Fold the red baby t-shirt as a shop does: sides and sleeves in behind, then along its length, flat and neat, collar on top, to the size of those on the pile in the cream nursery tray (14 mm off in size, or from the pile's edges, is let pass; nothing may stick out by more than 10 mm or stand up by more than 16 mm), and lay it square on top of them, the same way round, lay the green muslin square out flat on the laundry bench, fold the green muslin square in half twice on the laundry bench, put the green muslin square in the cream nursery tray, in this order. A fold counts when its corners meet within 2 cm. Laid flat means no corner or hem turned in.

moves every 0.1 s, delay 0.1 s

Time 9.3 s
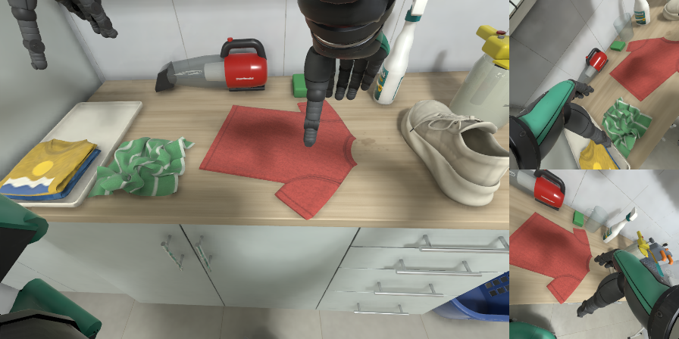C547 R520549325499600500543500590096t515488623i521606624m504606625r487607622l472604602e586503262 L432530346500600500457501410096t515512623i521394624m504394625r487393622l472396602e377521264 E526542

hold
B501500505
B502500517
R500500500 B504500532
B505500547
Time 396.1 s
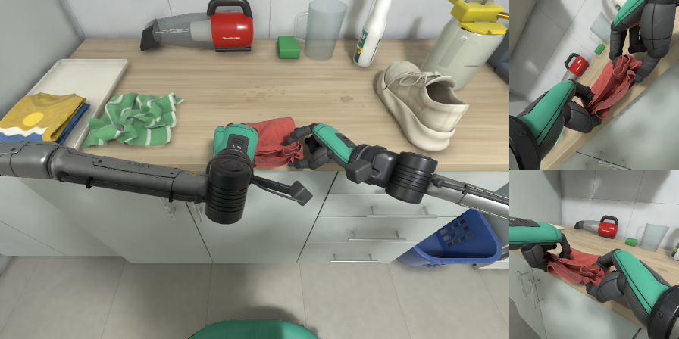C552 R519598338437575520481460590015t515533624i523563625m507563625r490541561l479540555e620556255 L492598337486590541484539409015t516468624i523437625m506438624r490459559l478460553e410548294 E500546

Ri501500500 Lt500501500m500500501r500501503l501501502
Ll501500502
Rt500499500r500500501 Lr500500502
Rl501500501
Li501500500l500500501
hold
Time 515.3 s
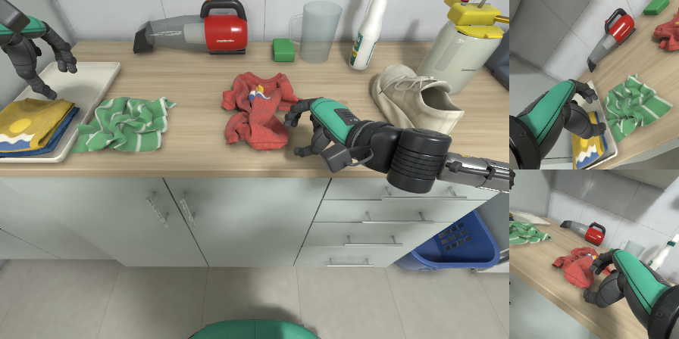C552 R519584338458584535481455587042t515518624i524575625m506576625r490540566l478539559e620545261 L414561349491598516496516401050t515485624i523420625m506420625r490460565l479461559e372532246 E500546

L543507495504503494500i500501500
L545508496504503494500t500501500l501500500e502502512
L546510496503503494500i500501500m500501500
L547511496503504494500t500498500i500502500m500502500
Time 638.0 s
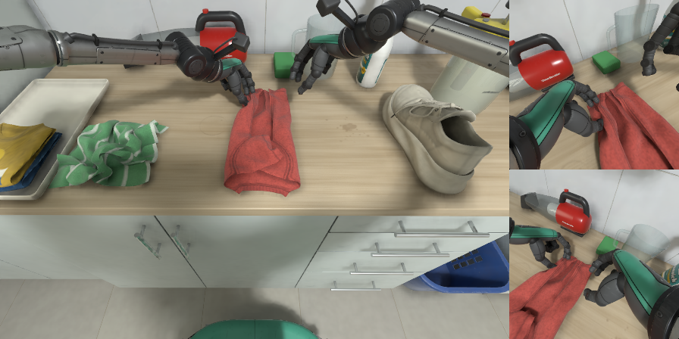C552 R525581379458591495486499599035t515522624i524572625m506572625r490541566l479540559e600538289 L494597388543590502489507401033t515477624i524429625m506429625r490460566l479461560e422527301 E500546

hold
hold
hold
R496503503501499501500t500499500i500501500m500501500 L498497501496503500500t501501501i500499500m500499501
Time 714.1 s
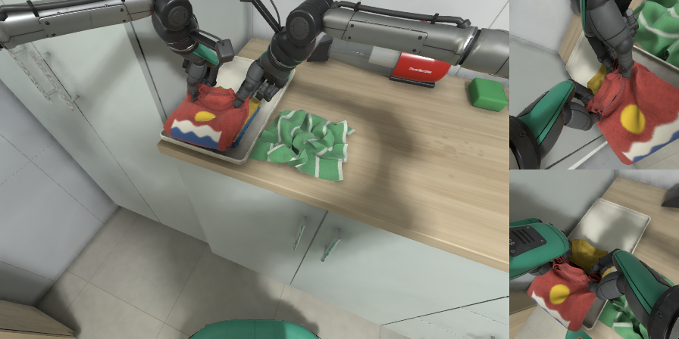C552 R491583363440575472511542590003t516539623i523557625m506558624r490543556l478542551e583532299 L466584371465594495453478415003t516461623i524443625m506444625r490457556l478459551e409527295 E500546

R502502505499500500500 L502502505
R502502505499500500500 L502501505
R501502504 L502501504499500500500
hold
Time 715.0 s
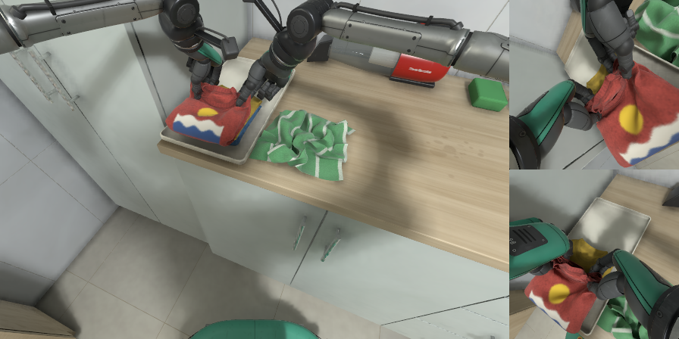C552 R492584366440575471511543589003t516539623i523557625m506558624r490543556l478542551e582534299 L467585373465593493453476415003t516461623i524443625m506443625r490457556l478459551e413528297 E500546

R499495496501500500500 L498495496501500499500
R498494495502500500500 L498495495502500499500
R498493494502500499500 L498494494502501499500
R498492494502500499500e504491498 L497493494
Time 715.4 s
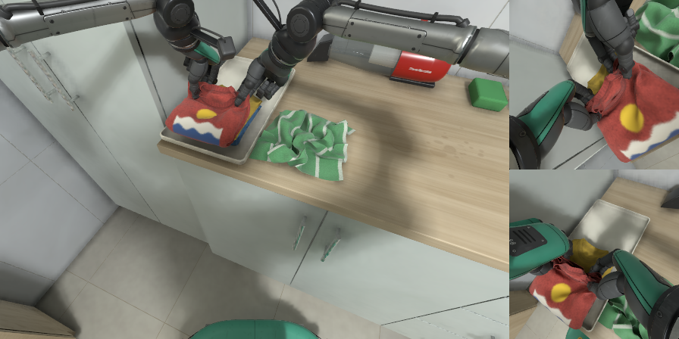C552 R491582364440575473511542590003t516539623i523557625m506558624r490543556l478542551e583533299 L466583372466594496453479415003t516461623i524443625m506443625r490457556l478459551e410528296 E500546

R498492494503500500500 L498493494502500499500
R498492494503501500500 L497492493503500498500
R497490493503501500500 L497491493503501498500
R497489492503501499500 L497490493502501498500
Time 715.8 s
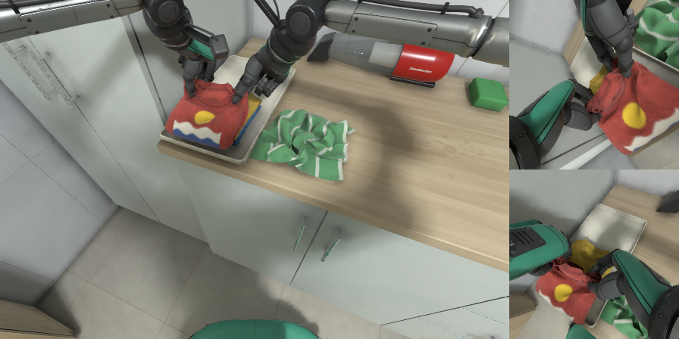C553 R490578361440577477513538592003t516539623i523557625m506558624r490543556l478542551e584529298 L465580369468595499452483414003t516461623i524443625m506443625r490457556l478459551e406527293 E500546

R497489491503500499500 L497490492502501498500e489495492
R496489491504500500500 L496490491503501498500e488494491
R495490490504500500500 L496491489503500498500
R495490488504500499500 L495491489503500498500
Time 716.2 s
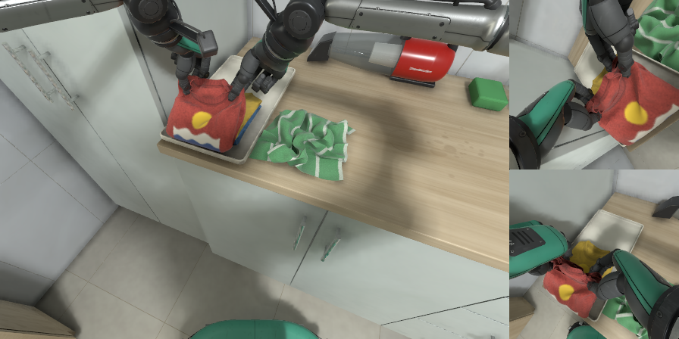C553 R488574358441578482513532594003t516539623i523557625m506558624r490543556l478542551e586527297 L464575366470595504450488414003t516461623i524443625m506443625r490457556l478459551e401525290 E500546

R496490487504500499500 L495491488503500497500
R495491487504500500500 L495491488503500497500
R495491487504500500500 L495492488503500497500
R495491487504500499500 L495492488503500498500
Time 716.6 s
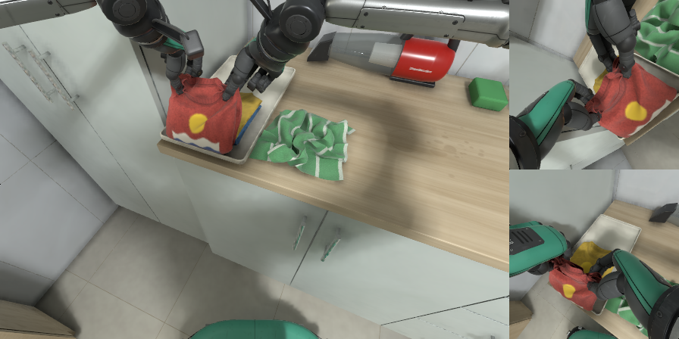C552 R486570352441580487514526596003t516539623i523557625m506558624r490543556l478542551e588524296 L462572361474596509450495414003t516461623i524443625m506443625r490457556l478459551e395525285 E500546

R495492487504500499500e501490498 L495492487503500498500
R495492488504500500500 L495493487503500498500
R495492488504500500500 L495493488503500498500
R496493488504500499500 L496494488503500498500
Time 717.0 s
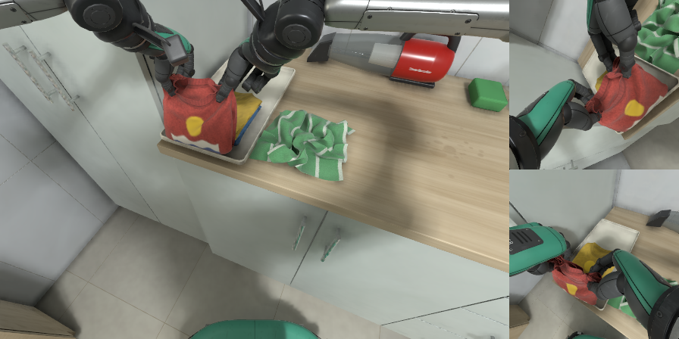C552 R484567347442581492514520597003t516539623i523557625m506558624r490543556l478542551e589521295 L460569356478596514450501414003t516461623i524443625m506443625r490457556l478459551e390525279 E500546

R496493489504499499500 L496493489503500498500
R496493490503499500500 L496493490503500498500
R497493491502500500500 L497493492502500498500
R498493492502500499500 L498493493502500499500
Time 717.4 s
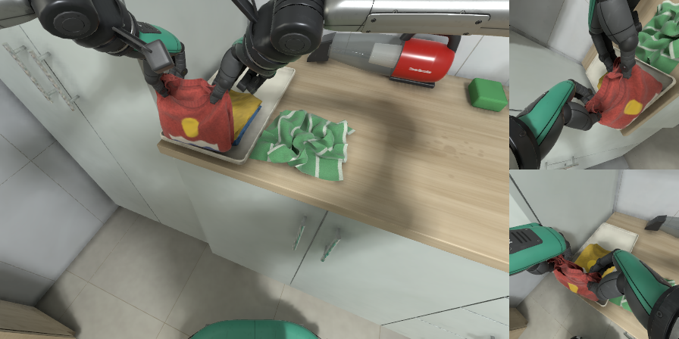C552 R483564343442582496514515598003t516539623i523557625m506558624r490543556l478542551e589520295 L458566351480596518450506414003t516461623i524443625m506443625r490457556l478459551e385525274 E500546

R498493494502500499500 L498492494
R498492494 L498492495501500499500
R498492495501500500500 L498492495501500499500
R499492496501500500500 L498492496501500499500
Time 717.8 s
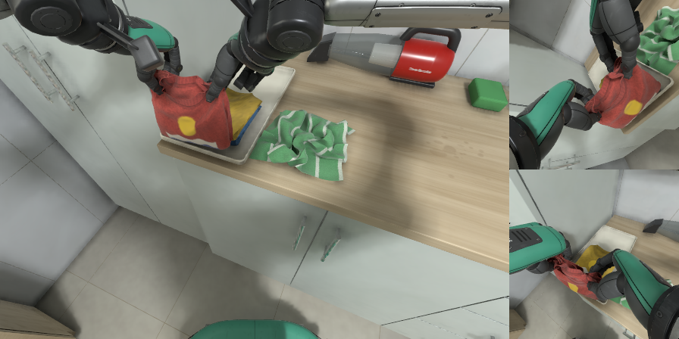C552 R482561340443582498514512598003t516539623i523557625m506558624r490543556l478542551e589518295 L457563349482596521450509414003t516461623i524443625m506443625r490457556l478459551e383525271 E500546

R499493497501500500500 L499493497
R499494497501500500500 L500495497
L500497498501500500500
hold
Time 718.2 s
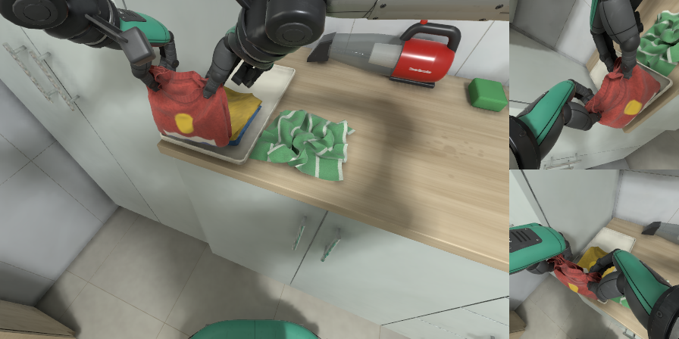C552 R481558339443582499514510598003t516539623i523557625m506558624r490543556l478542551e589517295 L457560347482596522450510414003t516461623i524443625m506443625r490457556l478459551e382525270 E500546

hold
hold
R500499500
hold
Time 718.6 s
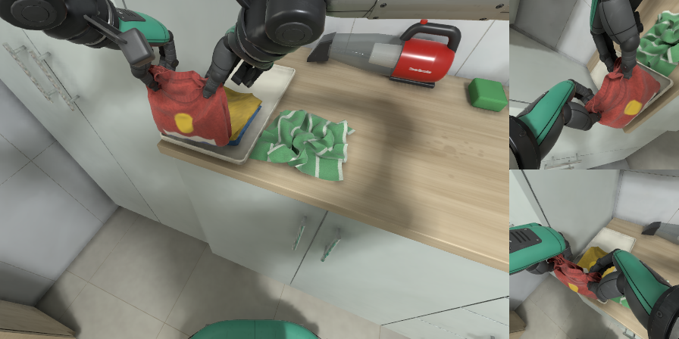C552 R481558339443582499514511598003t516539623i523557625m506558624r490543556l478542551e589517295 L457560347483596522450511414003t516461623i524443625m506443625r490457556l478459551e382525269 E500546

hold
hold
hold
hold
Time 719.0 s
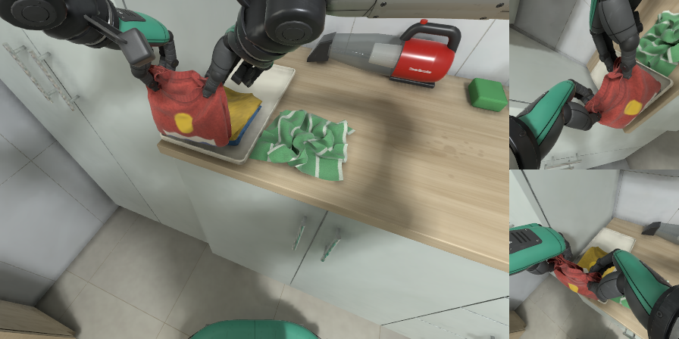C552 R481558339443582499514511598003t516539623i523557625m506558624r490543556l478542551e589517295 L457560347482596522450511414003t516461623i524443625m506443625r490457556l478459551e382525269 E500546

hold
hold
hold
hold
hold
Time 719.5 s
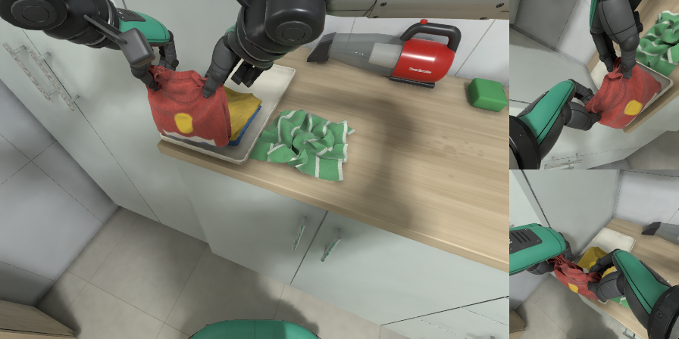C552 R481558339443582499514511598003t516539623i523557625m506558624r490543556l478542551e589517295 L457560347482596522450511414003t516461623i524443625m506443625r490457556l478459551e382525269 E500546

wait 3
R501501501 L500500501
R501502502 L501501502499500500500
R501502503499500500500 L502501503
R502502504 L502502504499500501500
R502502504499501500500 L502502505
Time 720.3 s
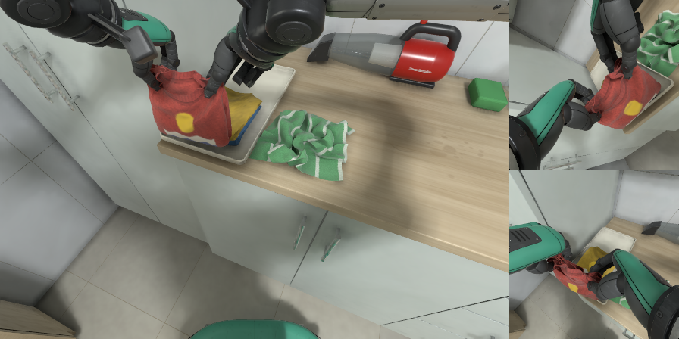C552 R482559340443582499514511598003t516539623i523557625m506558624r490543556l478542551e589517295 L457561349482596521450510414003t516461623i524443625m506443625r490457556l478459551e383525270 E500546

R502503505498501500500 L502502505499501501500
R502503506 L502502506
R503502507499500501500 L503503507498500501500
R504503508498500501500e501499499 L504503509498500501500e508495510
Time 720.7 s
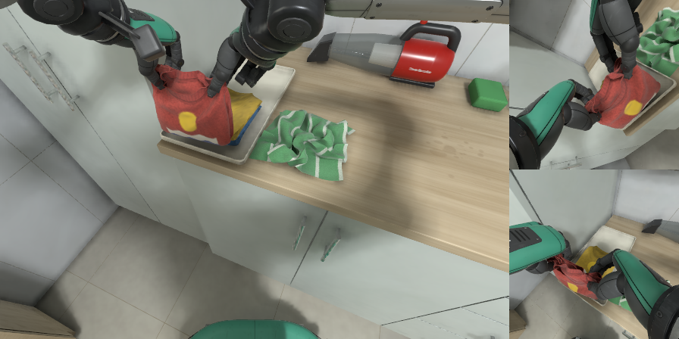C552 R482560342443582497515513598003t516539623i523557625m506558624r490543556l478542551e589518295 L458562351481596520449508414003t516461623i524443625m506443625r490457556l478459551e384525273 E500546

R505503510497500501500 L505503510497500502500
R505502512496500501500 L505502512497500502500
R506503513496500500500 L506503513497500502500
R505504513496500500500 L506503513497500502500
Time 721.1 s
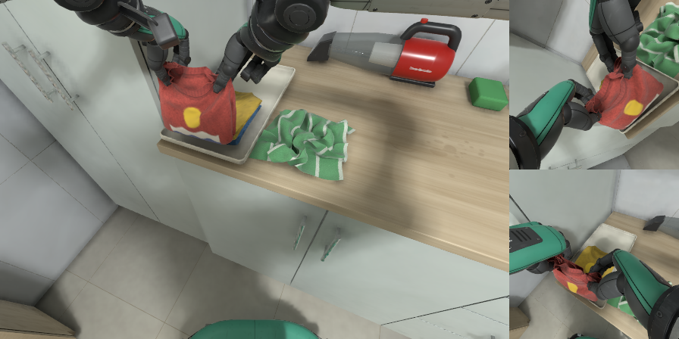C553 R485561347442581493515519597003t516539623i523557625m506558624r490543556l478542551e589518295 L460563356479597515449502414003t516461623i524443625m506443625r490457556l478459551e388523278 E500546

R505504514496500501500 L506503513497500502500
R506504513496500501500 L506504513497500502500
R506505513497500500500 L505505512498500502500
R505506512497500500500 L505506512498500502500
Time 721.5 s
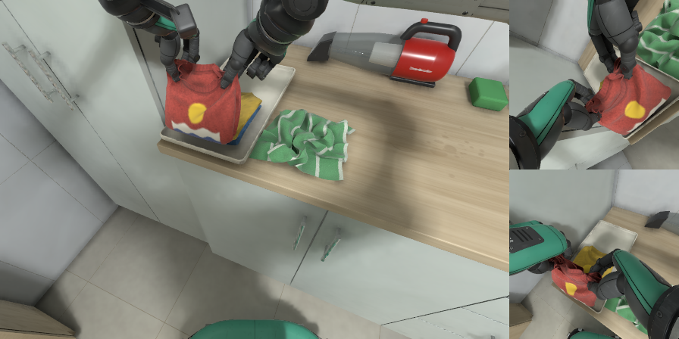C553 R487563353441580488514525596003t516539623i523557625m506558624r490543556l478542551e588520295 L462565361475596510449496414003t516461623i524443625m506443625r490457556l478459551e394522284 E500546

R505506512497500501500 L505506512498500502500
R505507512497500501500 L505507511498500502500
R505508511497501500500 L505507510497500502500
R504508510497501500500 L505507510497500502500
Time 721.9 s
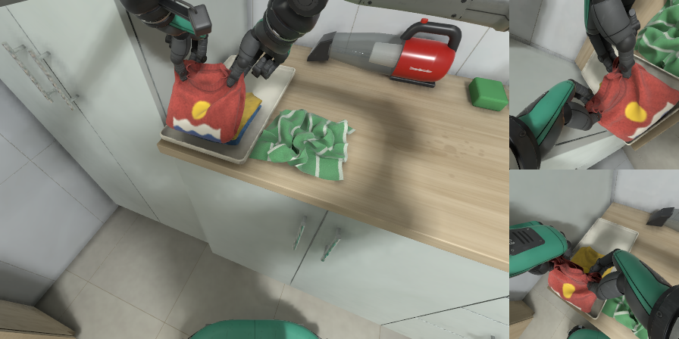C553 R489566358441579484514530594003t516539623i523557625m506558624r490543556l478542551e587523296 L464568366473596506449491414003t516461623i524443625m506443625r490457556l478459551e399523288 E500546

R504508510497500500500 L504508510498500502500
R504509510497500501500 L504508509498500502500
R504509509497500501500 L503508508498500502500
R504509508497499500500 L503509508498500502500
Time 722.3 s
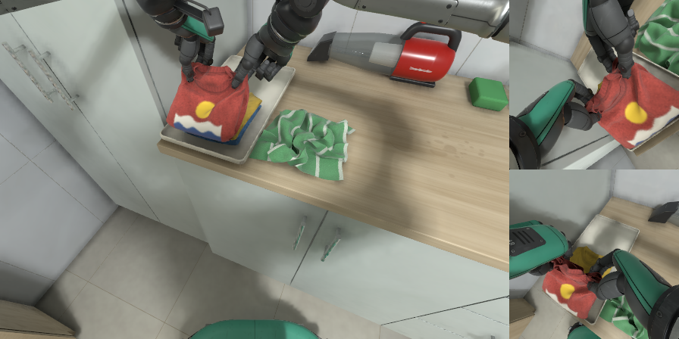C553 R491570362440578480514534593003t516539623i523557625m506558624r490543556l478542551e586526297 L466571370470595502450486415003t516461623i524443625m506443625r490457556l478459551e405524292 E500546

R504510508498499500500e496502502 L503510507498500502500
R503511507498500500500 L503510507
R503510506498500500500 L503509506499499501500
R502510505497500500500 L502509505498499501500
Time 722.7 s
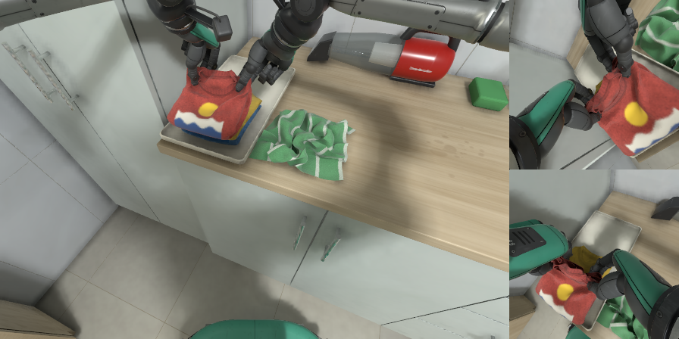C553 R492574365440577477513537592003t516539623i523557625m506558624r490543556l478542551e584527298 L467575373468595500450483415003t516461623i524443625m506443625r490457556l478459551e409525295 E500546

R502509505498499501500 L502508504498499501500e508500504
R501508504498499501500 L502507504498500501500e508500504
R501507502498500500500 L502506503499500501500e506501503
R501506502 L501507502499500501500e505501502
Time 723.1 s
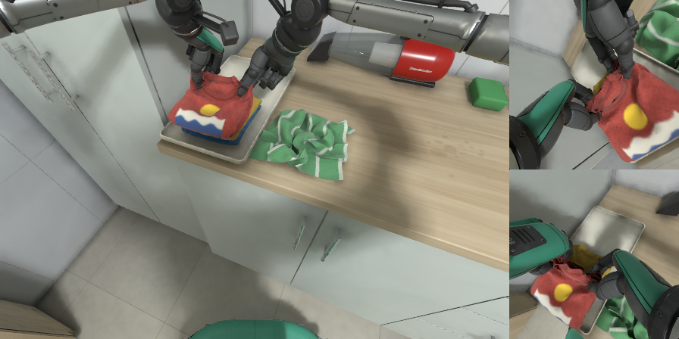C553 R493579367440575473512541590003t516539623i523557625m506558624r490543556l478542551e582530299 L468580376466594496452479415003t516461623i524443625m506443625r490457556l478459551e413526297 E500546

R501506501499500500500 L501506501499500501500
R501506501498500500500 L500505501499500501500
R501506501 L500505501499500501500
hold
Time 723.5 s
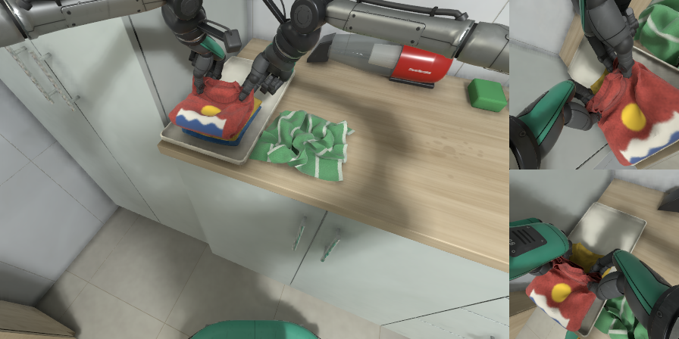C552 R493582368440575472512543589003t516539623i523557625m506558624r490543556l478542551e581532300 L468583376464593494452476415003t516461623i524443625m506443625r490457556l478459551e415527298 E500546

R500500500
hold
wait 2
R501501501502499500500t501515494m500493497 L501501501t501486495i498508497m500508496
R501503503504498500500t501514495 L502503503t501487496i498507498m500507497
